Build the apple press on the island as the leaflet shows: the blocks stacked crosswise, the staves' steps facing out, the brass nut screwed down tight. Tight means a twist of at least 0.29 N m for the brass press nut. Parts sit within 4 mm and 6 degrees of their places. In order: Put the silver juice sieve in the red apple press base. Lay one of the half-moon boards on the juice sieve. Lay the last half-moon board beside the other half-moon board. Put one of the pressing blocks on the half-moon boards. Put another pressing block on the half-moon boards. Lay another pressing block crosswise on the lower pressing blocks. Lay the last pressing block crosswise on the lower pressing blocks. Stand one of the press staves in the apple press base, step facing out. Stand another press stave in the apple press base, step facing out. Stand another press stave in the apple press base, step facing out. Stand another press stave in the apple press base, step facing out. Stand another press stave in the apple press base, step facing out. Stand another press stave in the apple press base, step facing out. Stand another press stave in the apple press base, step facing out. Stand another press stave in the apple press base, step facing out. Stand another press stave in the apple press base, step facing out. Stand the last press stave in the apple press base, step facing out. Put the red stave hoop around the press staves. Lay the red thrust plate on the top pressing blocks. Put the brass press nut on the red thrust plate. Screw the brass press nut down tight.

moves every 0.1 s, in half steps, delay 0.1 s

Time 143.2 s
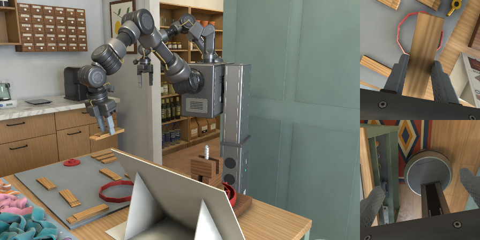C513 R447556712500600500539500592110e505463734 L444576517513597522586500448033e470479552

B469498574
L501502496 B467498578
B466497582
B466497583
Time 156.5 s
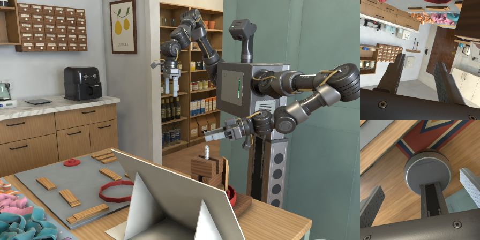C513 R489556626500600500465500594110e512463686 L521582533404527508492501400043e636531508

L399526555496540489500
L398532553495538487500
L398536551493538485500
L399538547493536485500e378578500
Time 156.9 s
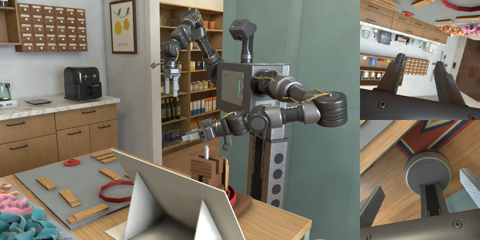C513 R489556626500600500465500594110e512463686 L502586544412534532466501406043e621554504

L404544540491534484500e373550505
L409552537488532482500
L414560530486528480500
L417568525484524481500
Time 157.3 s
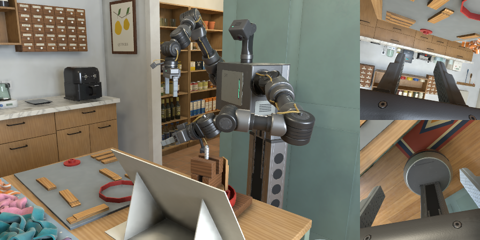C513 R489556626500600500465500594110e512464686 L483594553425545549445500417043e594567506

L420578516484520481500
L425584511484518481500
L432584508484514483500
L442578504485510485500
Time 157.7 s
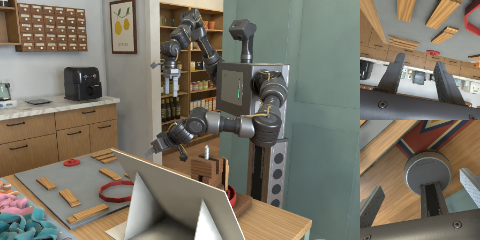C513 R489556626500600500465500594110e512463686 L468608557440559555432500426043e569570512

L451568502487508486500
L461552498487506488500
L471538498
L481524498495500495500
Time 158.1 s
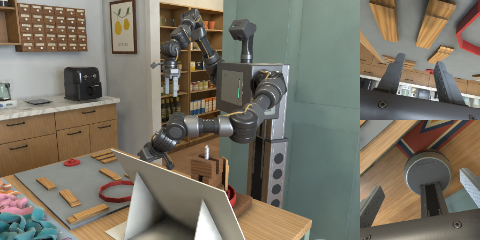C513 R488556626500600500465500594110e512463686 L458621558450568553427501431043e553569520

L491516498497500496500
L495506497
hold
hold
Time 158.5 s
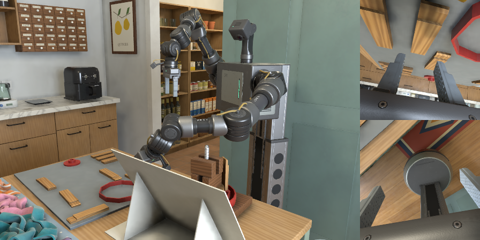C513 R489556626500600500465500594110e512464686 L456624557452571552427500432043e549568523

L494508501
L492514502
L491522506
L487528507
L485536509
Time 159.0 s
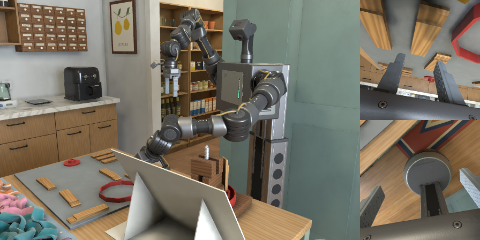C513 R489556626500600500465500594110e512464686 L456626558452571552427500432043e548570524

L484538511
L484540511500498500500
L486536511
L489530506
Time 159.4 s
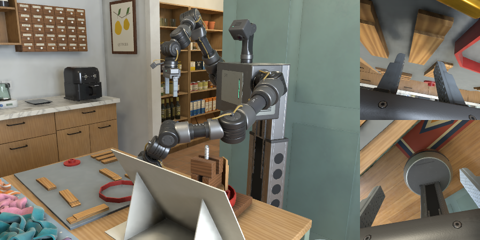C513 R488556626500600500465500594110e512464686 L453632560452571552427500431043e546572527

L491522506
L493516504
L494510501
hold
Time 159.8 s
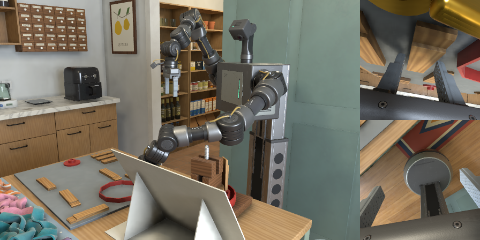C513 R489556626500600500465500594110e512464686 L452636562451571551428500431043e545574529

hold
L496504499500500500460
L496504499500500500460
L496504499500500500460
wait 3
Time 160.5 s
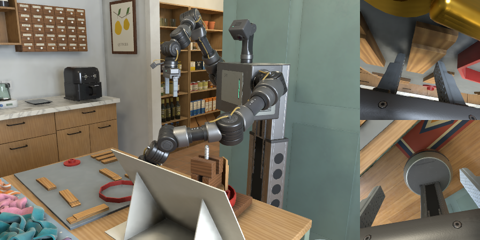C513 R489556626500600500465500594110e512464686 L452636562451571551428500431043e545574529

L498506498500500500466
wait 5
L496502499
L496496499
L496486499
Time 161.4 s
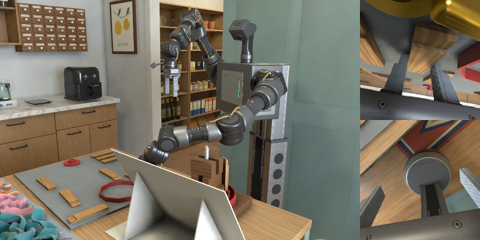C513 R489556626500600500465500594110e512464686 L452636562451571551428500431033e545574529

L497474496
L503466493504496497500
L508462488507492493500
L515456483510488490500
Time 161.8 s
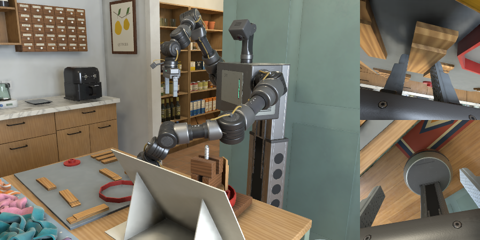C513 R488556626500600500465500594110e512464686 L453630561451571551429502430033e546571526

L520452478512486487500
L527454472515480483500
L532458467518476480500
L538460464520474478500
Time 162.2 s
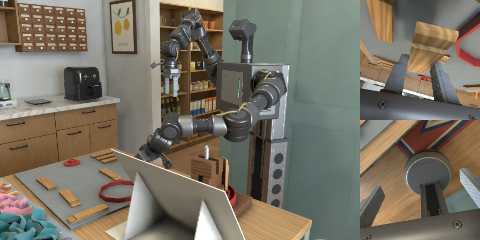C513 R488556626500600500465500594110e512464686 L457622558451571551436512424033e550569522

L539460462520474478500
L539460462520472478500
L537460462520472478500
L537460462522472477500
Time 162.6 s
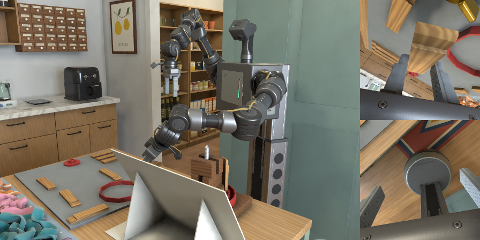C513 R489556626500600500465500594110e512464686 L465613550452571552455531416033e557565517

L537460462522472477500
L539460462520472478500
L539460462520474476500e548470474
L539460462520474476500e550462474
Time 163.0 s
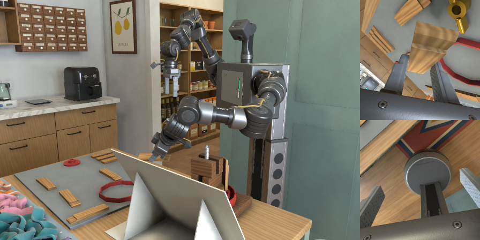C513 R488556626500600500465500594110e512464686 L474604542453571553481550415033e566561511

L539460462520472476500e552458473
L539460462520472478500e556454472
L539460462520472478500e556452474
L539460462520472476500e553456481
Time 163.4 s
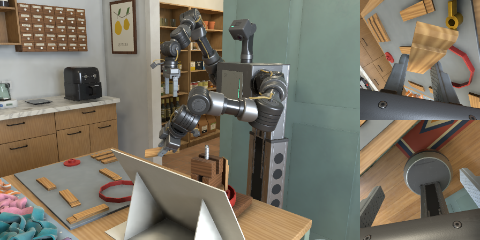C513 R488556626500600500465500594110e511463686 L481596536454571553502561421033e572554508

L539460462520472476500e549458482
L537460462520472476500e548454484
L539460462520472476500e550452484
L539464462520472478500e555454487
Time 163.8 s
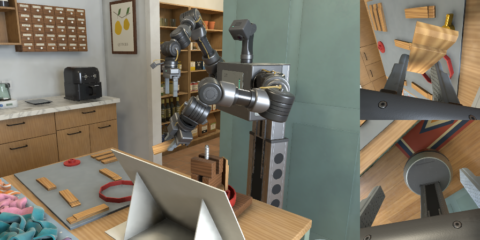C513 R489556626500600500465500594110e512463686 L490588528455571554527568432033e579546505

L539468462520472478500e553460489
L539470462520472476500e547462491
L539474462520472476500e546462495
L537478460520472476500e544462495
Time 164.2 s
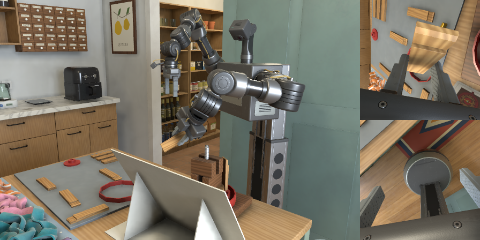C513 R489556626500600500465500594110e512463686 L499580520455571555552570452033e588536503

L539482462518472476500e544468497
L539482462518472476500e539468500
L539482462520472476500e537468501
L539480462520472476500e533468502
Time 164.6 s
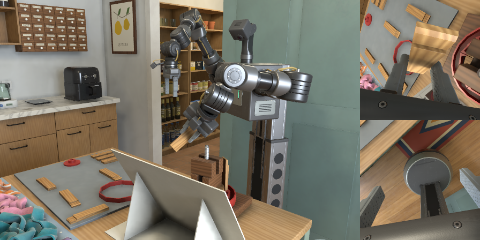C513 R489556626500600500465500594110e512464686 L508575513456571555571565473033e593529503

L539482462518474476500e531470502
L539484462518474476500e529470502
L537488462518472476500e527472503
L537494462519472474500e525474503
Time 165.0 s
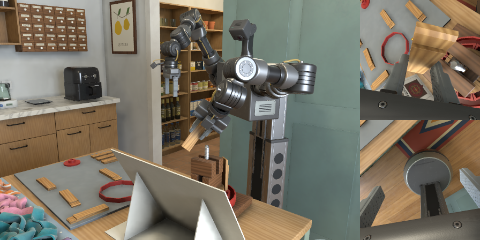C513 R489556626500600500465500594110e512463686 L516571505457571556583555495033e596523503

L539500462519472474500e521476504
L539504462517472474500e519476504
L537508462518472476500e521478504
L537516462518474476500e515486503
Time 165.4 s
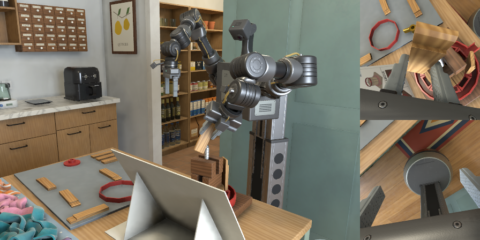C513 R489556626500600500465500594110e512464686 L523571499458571556590541516033e596519504

L537528462518474476500e513492502
L536542464516474476500
L534556465516474476500
L534570467516476476500e511526492
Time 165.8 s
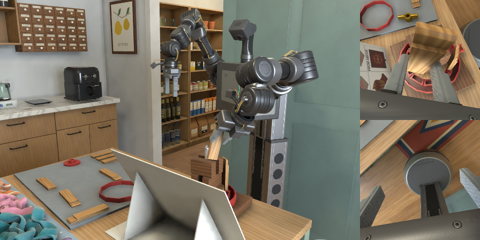C513 R489556626500600500465500594110e512464686 L531575492458571557590524536033e595518505

L529578470514478479500
L520584480511480484500
L510584490509484486500
L502574500506488491500
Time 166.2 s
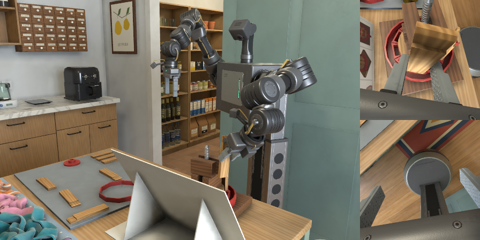C513 R488556626500600500465500594110e512464686 L537590487460571558585507552033e593524503

L497562505505490493500
L492544510
L488530513
L488518511
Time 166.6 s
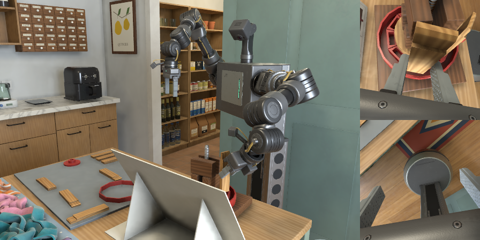C513 R489556626500600500465500594110e512464686 L537603489459571558582500557033e597533502

L491512508
hold
L496504499
hold
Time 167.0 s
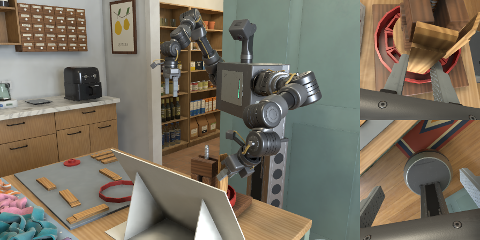C513 R488556626500600500465500594110e512464686 L536604490459571558582501557033e598534502

hold
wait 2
L496504501
L496508503502500498500
L495510503
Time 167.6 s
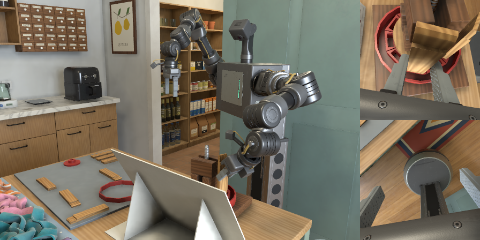C513 R489556626500600500465500594110e512464686 L536604490459571558582500557033e598534502

L495512503
L493512504
L495512505
L495512505
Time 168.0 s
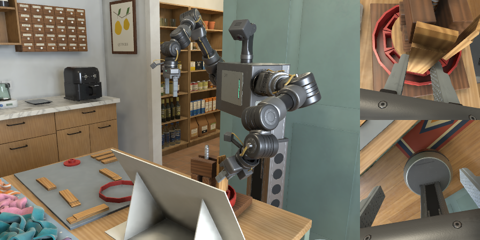C513 R488556626500600500465500594110e512464686 L535606491460571558582499557033e597535502

L495512503
L493512504
L494512501
L496514501
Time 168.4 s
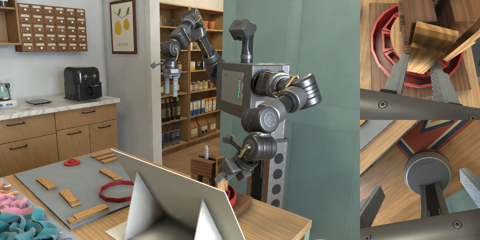C513 R489556626500600500465500594110e512464686 L535608493460571558582499557033e598536502

L498514498
L498514498
L498516498
L498516498
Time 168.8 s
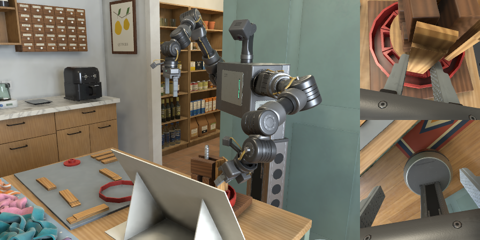C513 R489556626500600500465500594110e512464686 L535610493460571558582499557033e598537502

L498514498
L498514498
L498514498
L498516498
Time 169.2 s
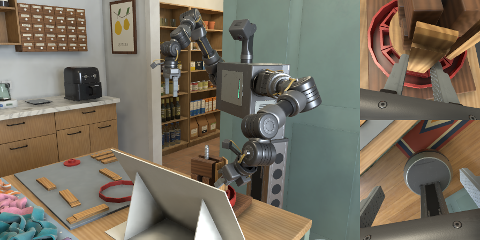C513 R489556626500600500465500594110e512464686 L535613493460571558582499557033e598538502

L498514498
L496514499
L498512498
L498512498
